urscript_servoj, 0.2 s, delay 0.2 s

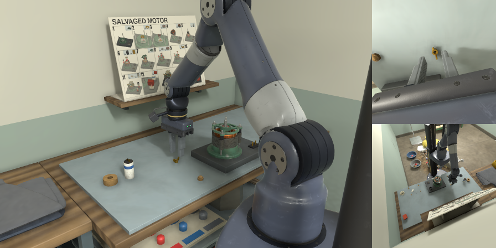R joints 30 46 85 1 49 -105, 476 -234 56, 1 2 -100, 96 -27 0, 33. Torso joints 534. Base. Camera -24 585 514, 46 -82 -35, -87 -49 0
servoj([0.5206, 0.8088, 1.4761, 0.0223, 0.8576, -1.8316])
rq_move(179)
set_torso([0.534])
set_base([0.000, 0.000, 0.0000])

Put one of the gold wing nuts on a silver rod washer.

servoj([0.5208, 0.8148, 1.4765, 0.0195, 0.8479, -1.8381])
